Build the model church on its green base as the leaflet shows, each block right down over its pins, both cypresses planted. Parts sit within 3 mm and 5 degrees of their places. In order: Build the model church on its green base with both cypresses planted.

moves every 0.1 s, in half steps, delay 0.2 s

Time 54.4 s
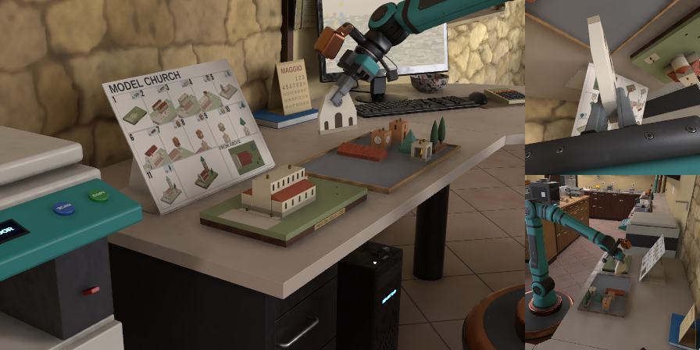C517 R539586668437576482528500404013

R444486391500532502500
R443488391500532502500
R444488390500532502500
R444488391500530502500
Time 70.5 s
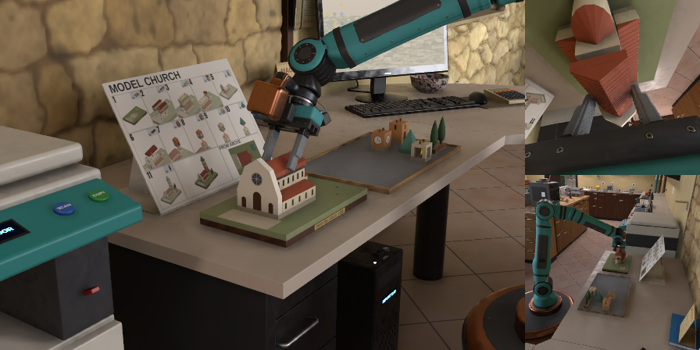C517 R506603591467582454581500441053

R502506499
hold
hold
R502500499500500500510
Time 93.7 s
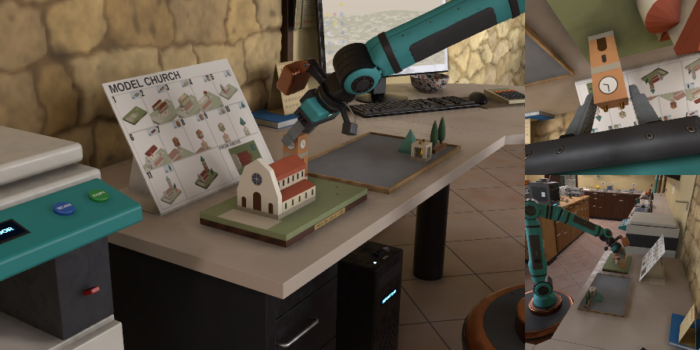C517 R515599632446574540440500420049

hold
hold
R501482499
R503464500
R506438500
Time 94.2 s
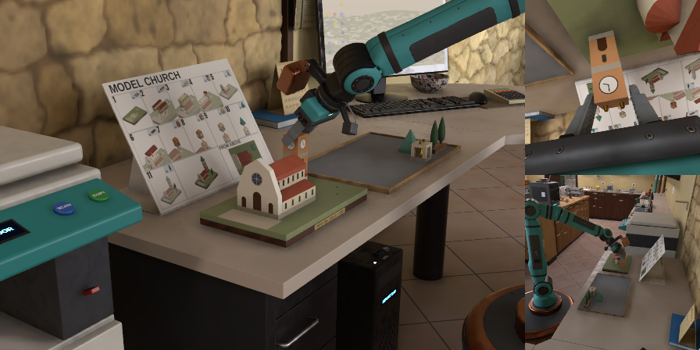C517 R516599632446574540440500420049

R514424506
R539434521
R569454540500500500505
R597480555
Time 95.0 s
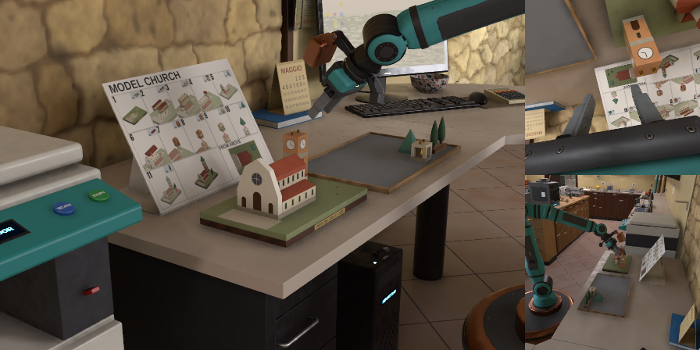C517 R533586642446574540440500420054

R620524569
R620526569
R620528569
R619530568501500499500
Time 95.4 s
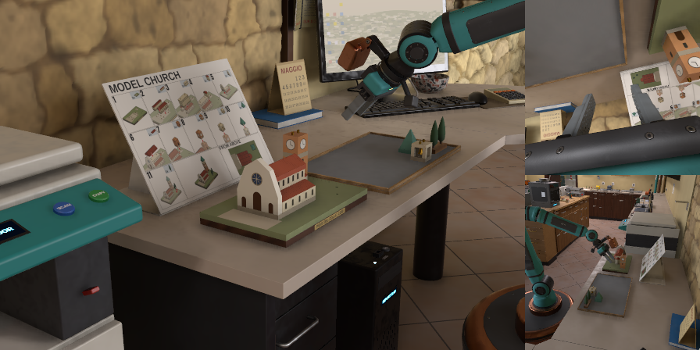C517 R556591656446574540440500420054

R617532569
R617534569
R618536571
R617538567
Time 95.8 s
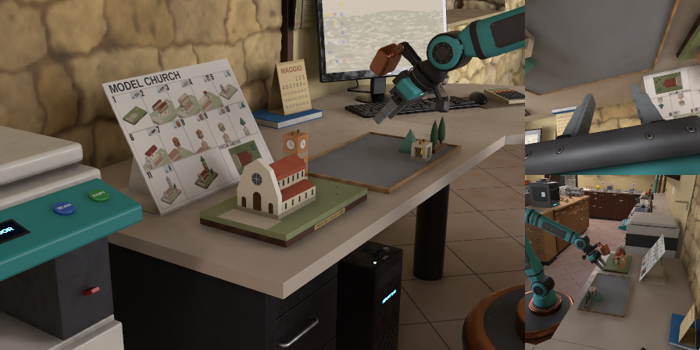C517 R576597668446574540441500419054

R613540565
R602542559
R588542553
R562538539
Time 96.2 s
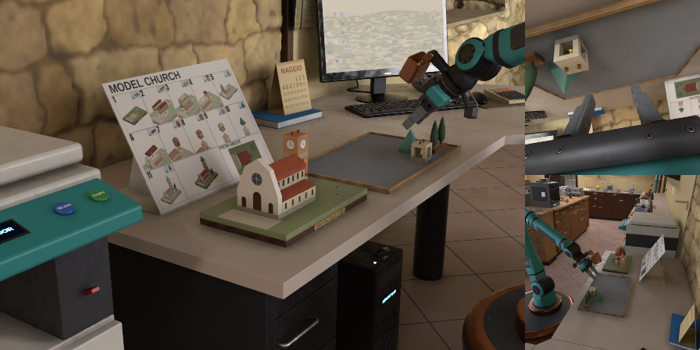C517 R594603678446574540441500419054

R538532525
R518522511
hold
R503500500500500500500
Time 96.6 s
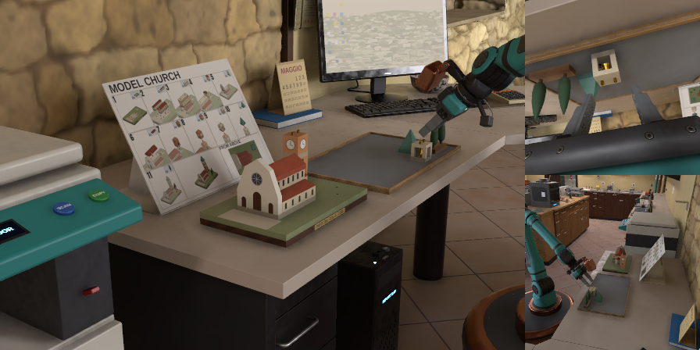C517 R604610684446574540441500420054

R503498500
hold
hold
R497504503
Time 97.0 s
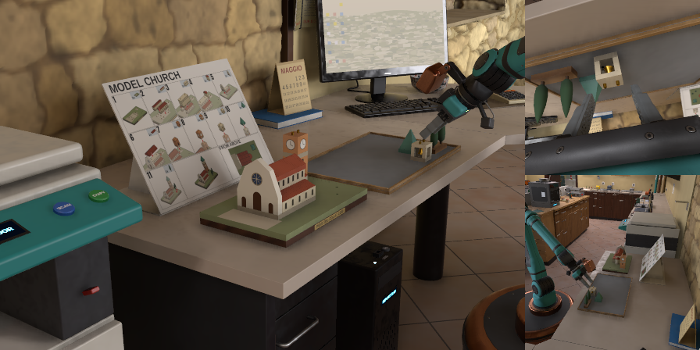C517 R604610684446574540441500420054

R491512508
R481528515
R475540520
R476548519499498499500
R484546515
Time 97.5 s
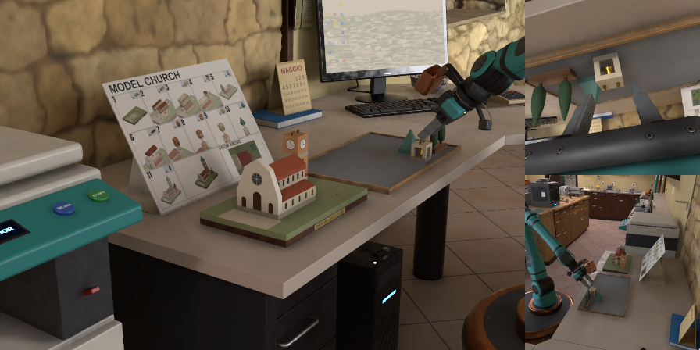C517 R602613686446574540440500420054

R493536507
R497526503
R500512500
hold
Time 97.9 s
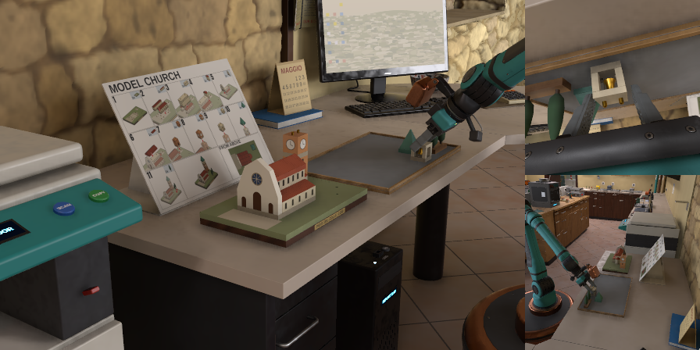C517 R599621688446575539441500419054

hold
R503498500500500500493
hold
hold
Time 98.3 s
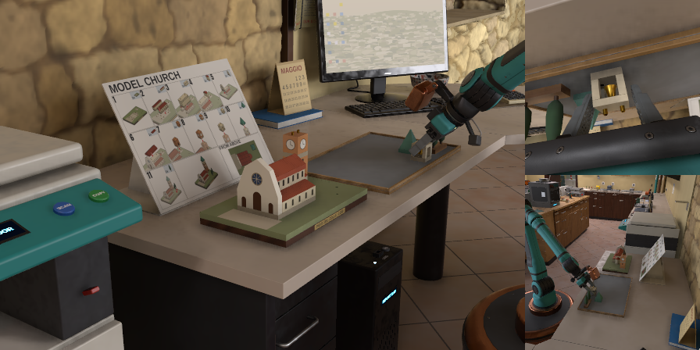C517 R599622688446575539441500419054

hold
R501498499501500501481
hold
hold
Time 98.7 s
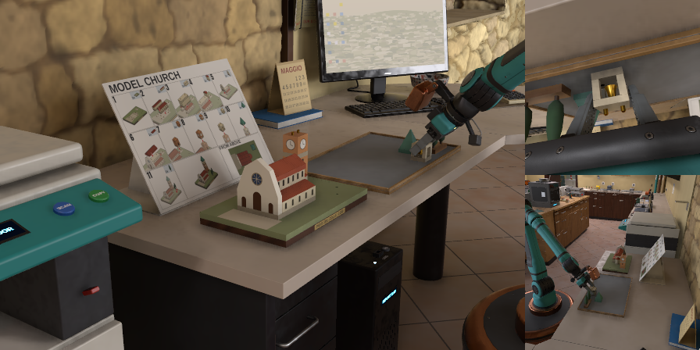C517 R599622688446575539441500419040

hold
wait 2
R499484499
R492466494497500500500
R470444478497500497500
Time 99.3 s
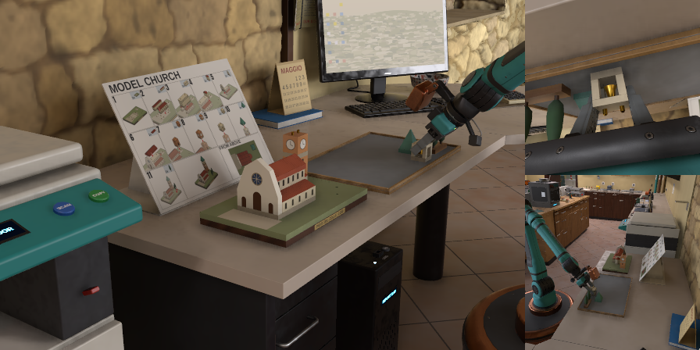C517 R599622688446574539441500419039

R444432459
R420430443497500494500
R405432435496500496500
R398438430
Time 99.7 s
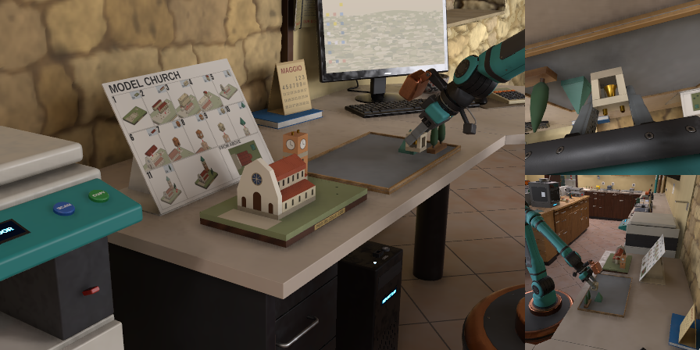C517 R593613684448576539441500419039

R394442426496500498500
R392446425
R389448425497500500500
R389452425
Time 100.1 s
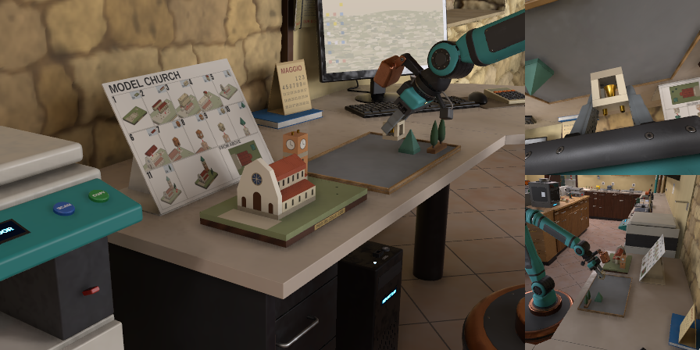C517 R573602670450578538440501420039

R388454423
R388456423
R386456422
R388456423500498503500
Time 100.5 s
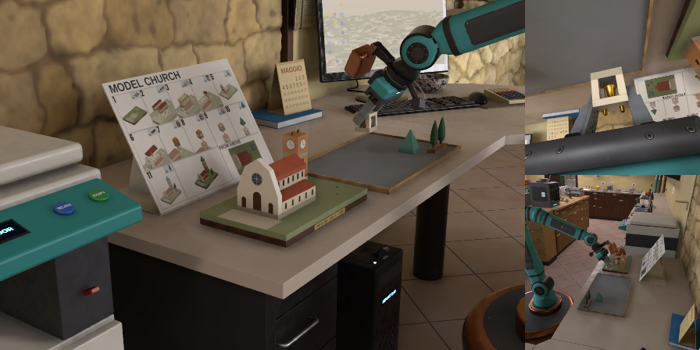C517 R553594658450578538440501420039

R386458422501498504500
R385462423503500506500
R386466425503500506500
R396474432503500506500
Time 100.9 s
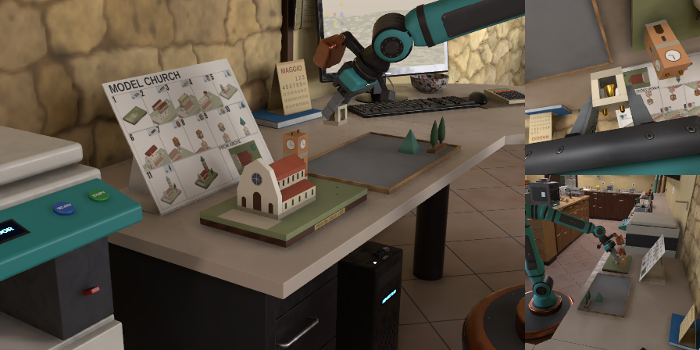C517 R533586644449577538440501420039

R411484441503498506500
R438498456
R464508473501500504500
R486510488
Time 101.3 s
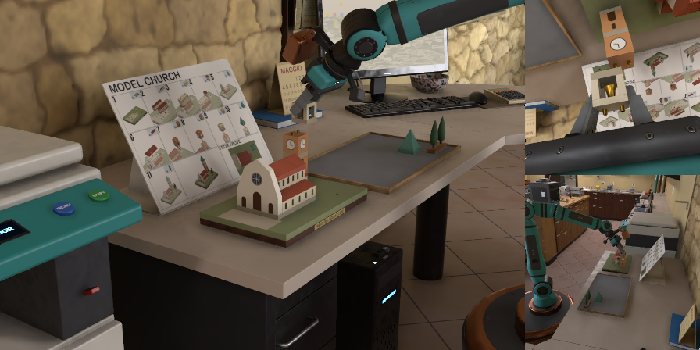C517 R517583634447575540440500420039

hold
hold
hold
hold
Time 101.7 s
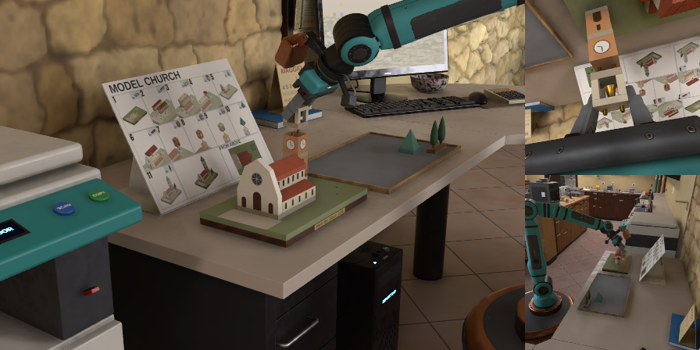C517 R515585632446574540440500420039

R501502501
R500508500500498500500
R500512500
R501512499
R503510500
R503508500
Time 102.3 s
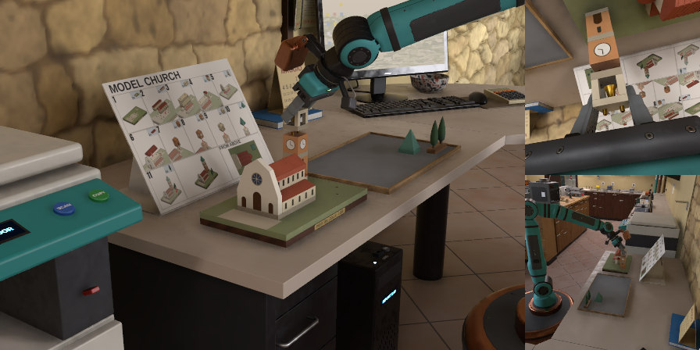C517 R514587632446574540441500419039

R501508499
R501510499
R501510499
R503508500
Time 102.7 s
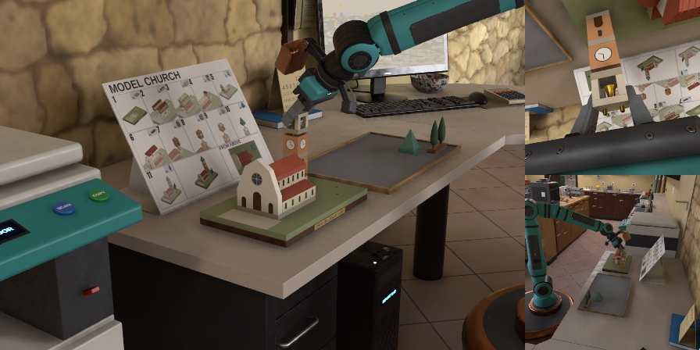C517 R515588632446574540441500419039

hold
hold
hold
R501500501501500499510
R503498500
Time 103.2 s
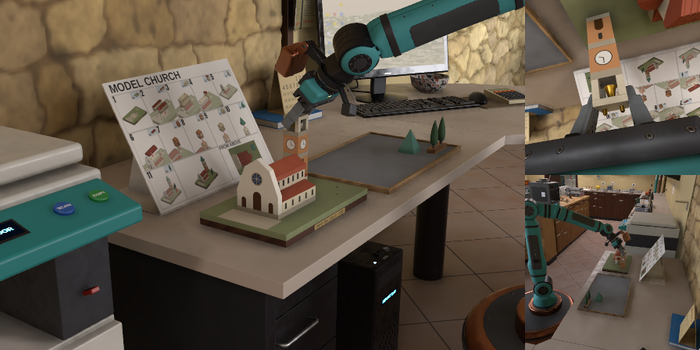C517 R515590632446574540441500419039

hold
hold
hold
hold
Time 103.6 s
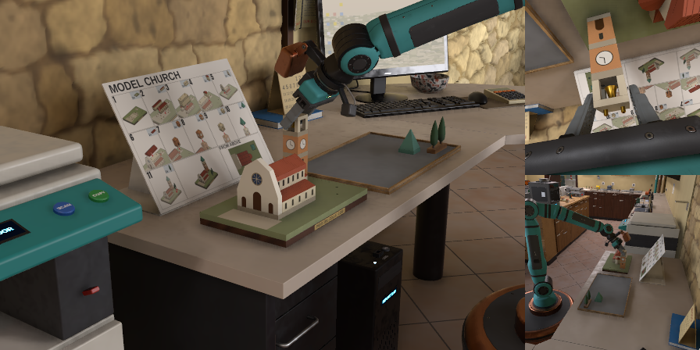C517 R515590632447574540441501419049

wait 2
R501484501
R503466500
R504438502500502500500
R508422506500504500500
R527426524500516500500
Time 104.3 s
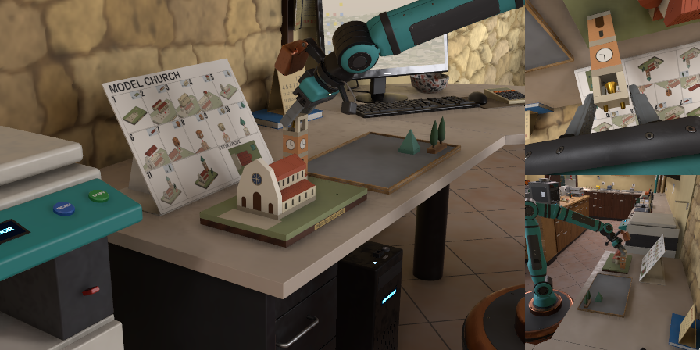C517 R515587632447574540441501419049

R548446543500528500500
R569474561500540500500
R580494570500546500508
R588508576502550501500
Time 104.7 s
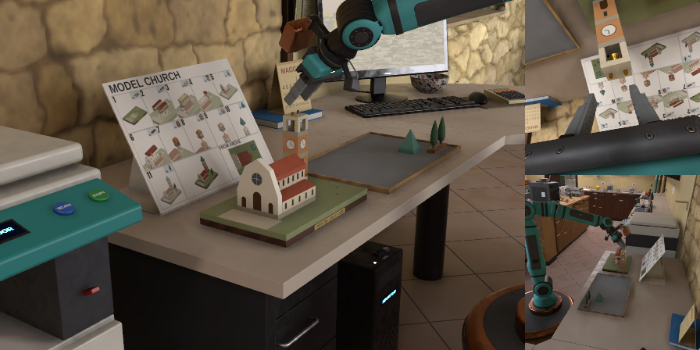C517 R519576636450575544435501424049

R588518576502550501500
R589524576503550499500
R587528575501550498500
R588530575501550498500
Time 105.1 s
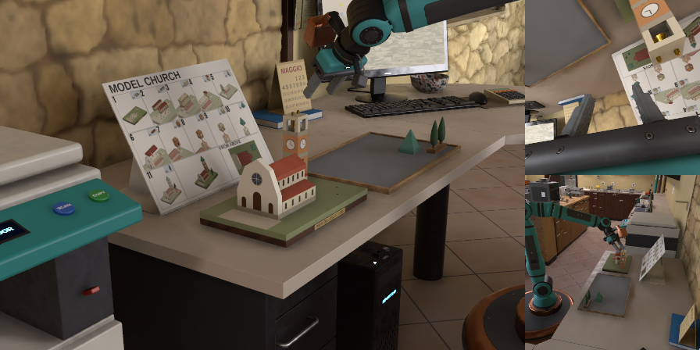C517 R534577650465574557414500448057

R589532573500550500500
R588534573500550500500
R588536571502550498500
R587536570502550498500
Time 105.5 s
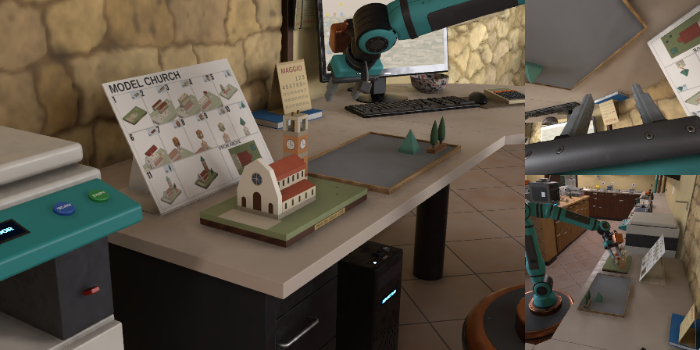C517 R549583663484575564403500476057

R590538569502550498500
R589538569500550500500
R588538568500550500500
R586540567500550498500
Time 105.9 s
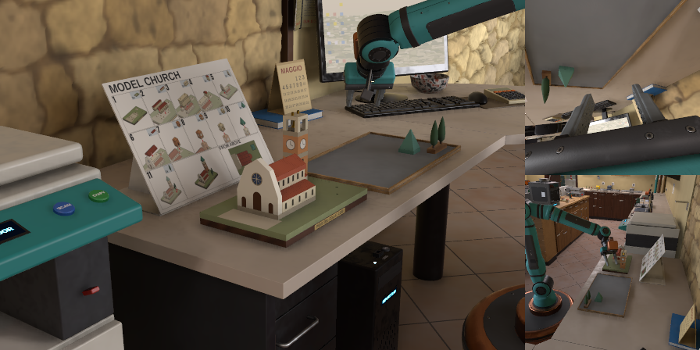C517 R564589675503574567400500505057

R586542566501550498500
R586544563501548497500
R584546562502548499500
R573546554502542499500
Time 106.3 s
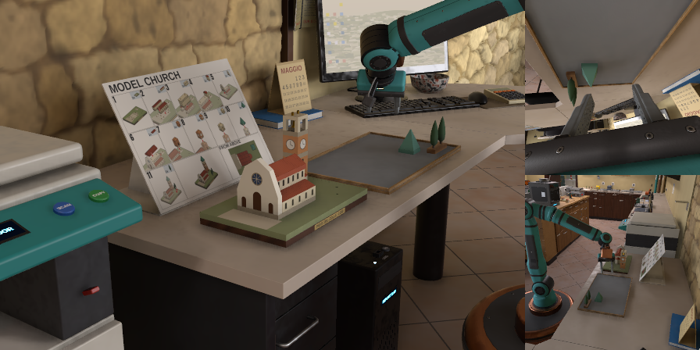C517 R579596687523575563406500534057

R562544547502536499500
R542538531502524499500
R526528517500514500500
R512516505
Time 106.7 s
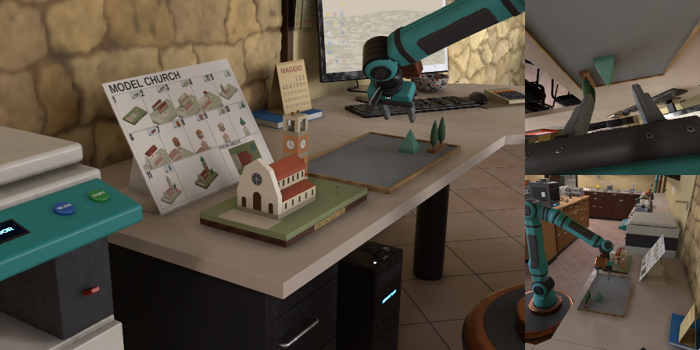C517 R591604697537574556417500556057

hold
R503500500
hold
hold
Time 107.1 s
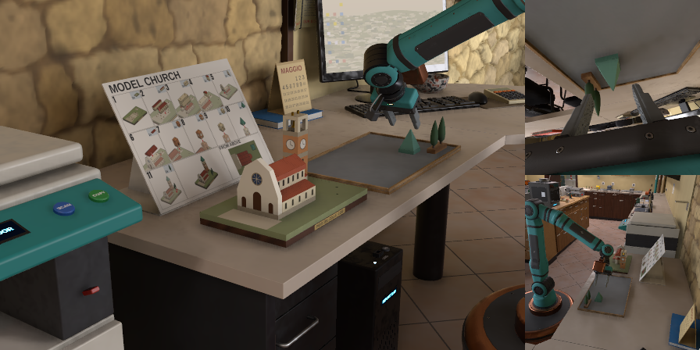C517 R593608698539575554419500559057

R505504503
R511512509
R517526519
R523540525
R525552528500502500500
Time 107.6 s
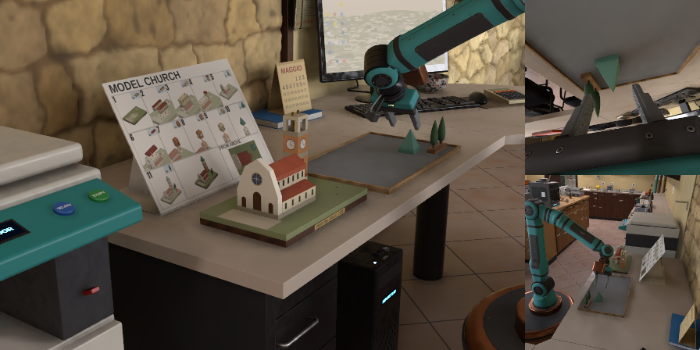C517 R594609699539575554419500559057

R524558527
R517556519
R514550512
R508538506
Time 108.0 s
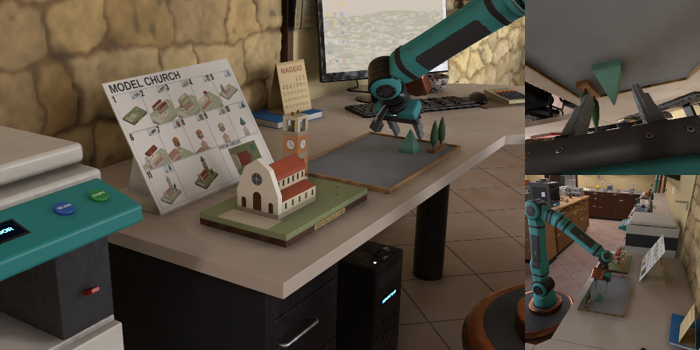C517 R598619704540575553420500560057

R504526502
R501512499
R501504499
hold
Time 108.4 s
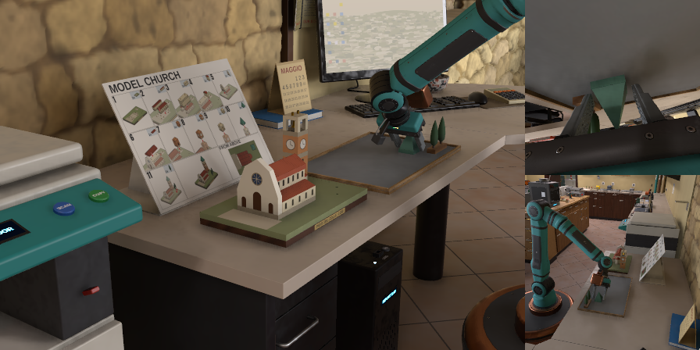C517 R599625706540575553420500560057

R501498499500500500493
hold
R501496499500500500482
hold
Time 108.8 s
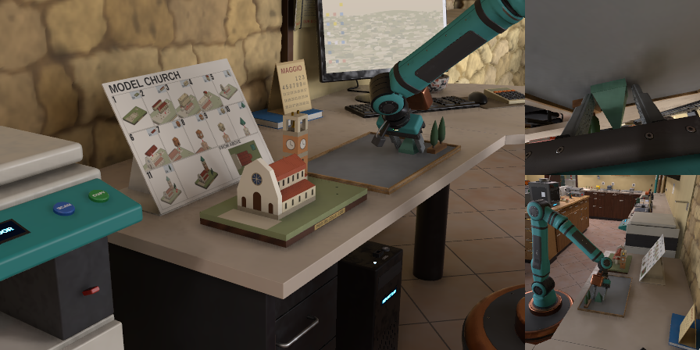C517 R599626706540575553420500560050

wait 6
R500498497
hold
hold
hold
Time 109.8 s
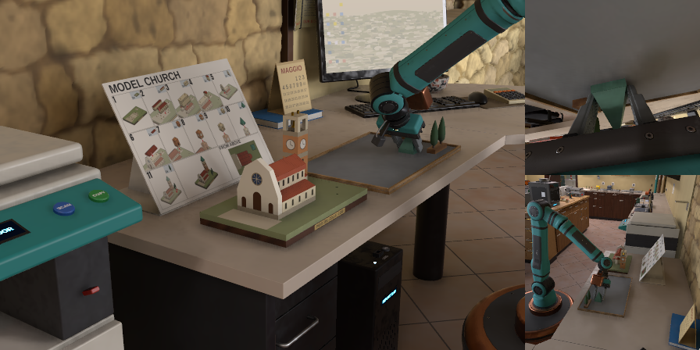C517 R599626706540575553420500560043

R500484497500498500500
R495468494500494500500
R481452485500480500500
R465442472501464501500
R451440463501450502500
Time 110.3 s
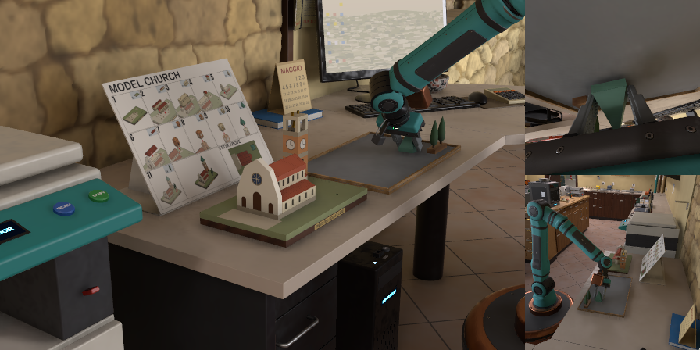C517 R598623705539575554418500558043

R443442457501442502500
R439448456500438500500
R436452454500436500500
R436454452501434502500
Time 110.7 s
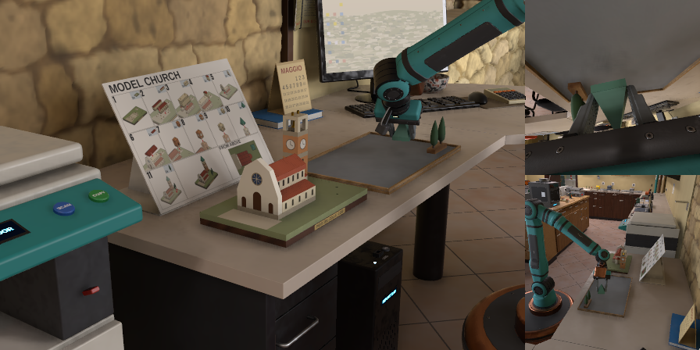C517 R590613699522574563405500532043

R436454450501434502500
R436456449500434502500
R435458447498434502500
R435460447498434502500
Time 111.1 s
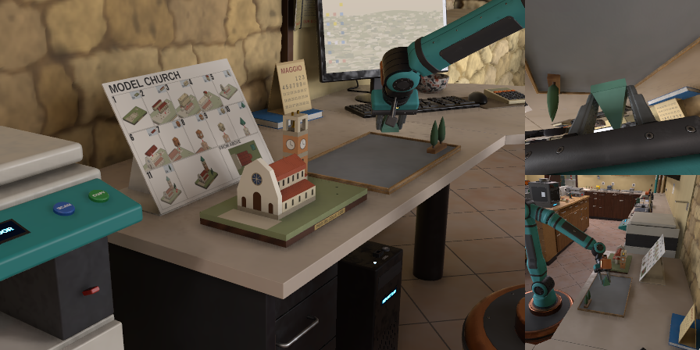C517 R578606691496574567400501493043

R434460446500434502500
R436462445500436502500
R439464447499436502500
R443466449499440502500
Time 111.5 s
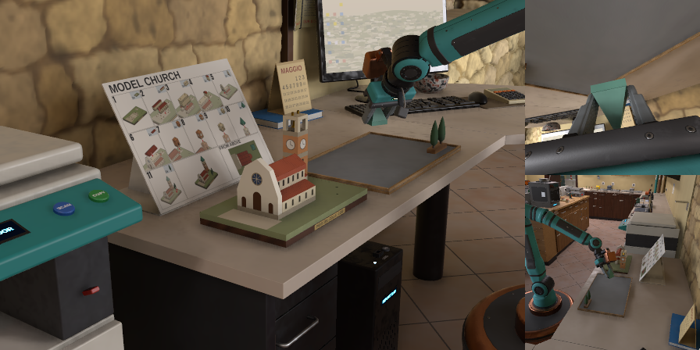C517 R568600683474575561408501460043

R447466451499444502500
R449470454499448502500
R452470454499450502500
R455472455499448501500
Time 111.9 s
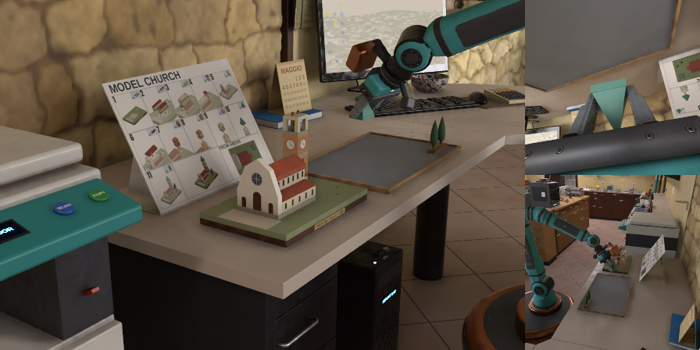C517 R557593673452575546431501427043

R454472453499448501500
R450470450500444503500
R447468446499442503500
R446468443498438501500
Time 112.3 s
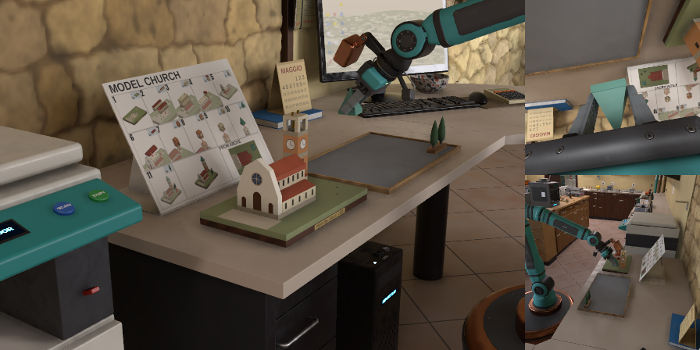C517 R549589665441575530456501410043

R443466440498434501500
R443466439498432501500
R444466437499432502500
R446466438496434502500
